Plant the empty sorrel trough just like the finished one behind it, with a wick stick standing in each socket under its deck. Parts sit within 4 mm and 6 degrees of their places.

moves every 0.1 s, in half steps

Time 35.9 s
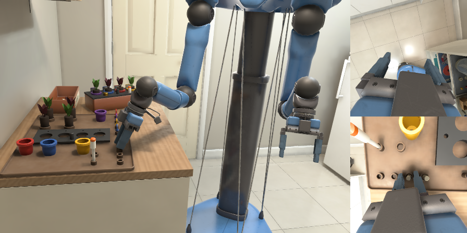C520 R457618497461591485464500593028e516590573 L606609469491593463403500525094e628593558

R500500500498500501481
hold
hold
hold
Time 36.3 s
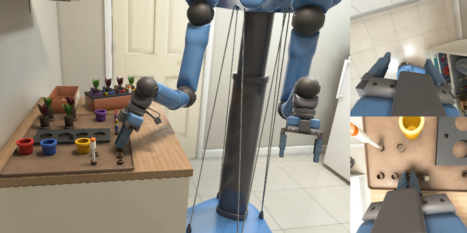C520 R457618497460590484464500593011e516590573 L606609469491593463403500525094e628593558

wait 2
R500494500
R500490500
R500482500
R501476502
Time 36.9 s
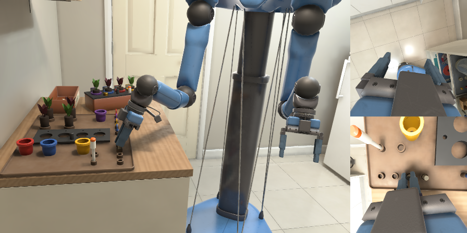C520 R457616497460590484464500593011e516590573 L606609469491593463403500525094e628593558

R497464506
R488448519
R474442539
R458446562
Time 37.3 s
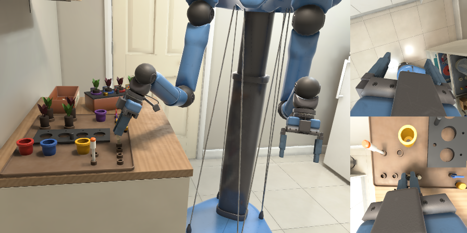C520 R454606502460590484463500593011e514589572 L606609469491593464403500525094e628593558

R447458580
R443468587
R439476590
R439482590
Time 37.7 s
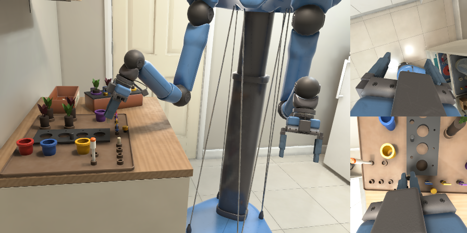C520 R441598520460590484463501593011e510590577 L606609469491593463403500525094e628593558

R442484590
R442484590
R439486590
R439486590
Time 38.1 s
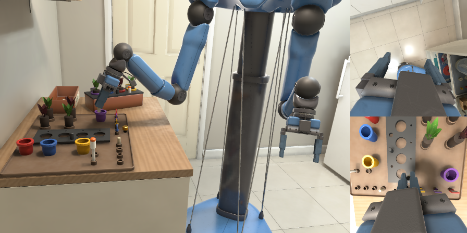C520 R428595540460590484463501593011e506590582 L606609469491593464403500525094e628593558

R439488590
R439490590
R440492591
R440494591
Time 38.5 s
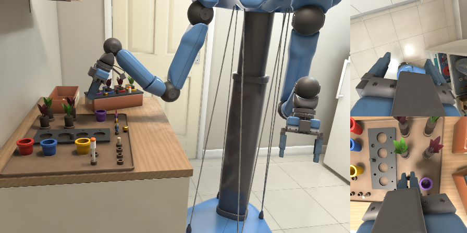C520 R414593559460590484463501593011e498588587 L606609469491593464403500525094e628593558

R440494591
R439494590
R439498590
R440500591
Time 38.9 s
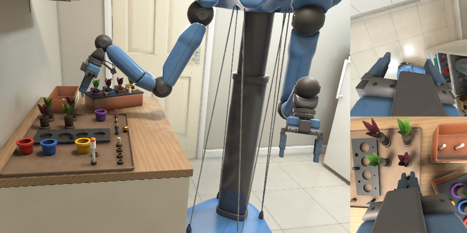C520 R400592579460590484463501593011e489584593 L606609469491593463403500525094e628593558

R442500590
R439502590
R439504590
R440504591
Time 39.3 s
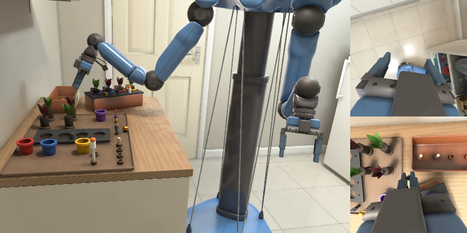C520 R387593599461590484463501593011e479579601 L606609469491593463403500525094e628593558

R440504591
R439506590
R441508588
R441510588
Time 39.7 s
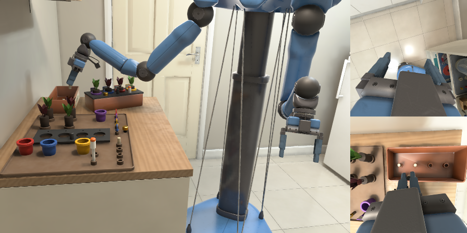C520 R373594619461590484463501593011e469570610 L606609469491593463403500525094e628593558

R444518582
R451528573502500499500
R465540551
R480552526
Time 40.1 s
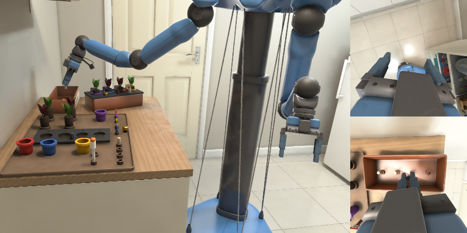C520 R363600635461591484463501593011e460558619 L606609469491593463403500525094e628593558

R492550507
R499536498
R501520497
R502508499
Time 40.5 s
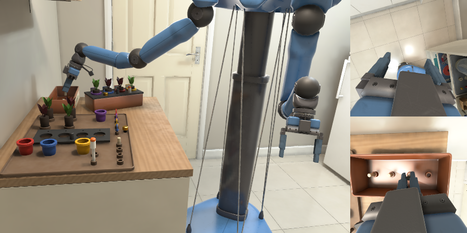C520 R361608636461591484463501593011e460558619 L606609469491593464403500525094e628593558

hold
R500500500
hold
hold
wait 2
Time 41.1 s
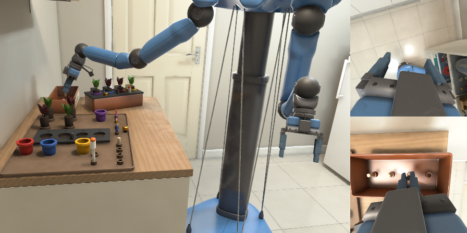C520 R362609636461591484463500593011e460558619 L606609469491593463403500525094e628593558

R500502500
R499506498
R499510498
R499510498
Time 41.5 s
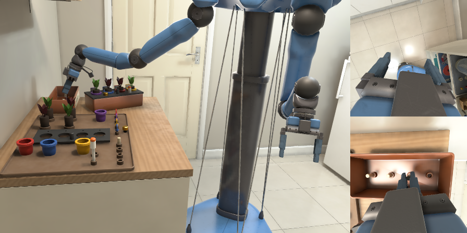C520 R361611636461591484463500593011e460558619 L606609469491593463403500525094e628593558

R500510500
R500510500
R500510500
R500510500
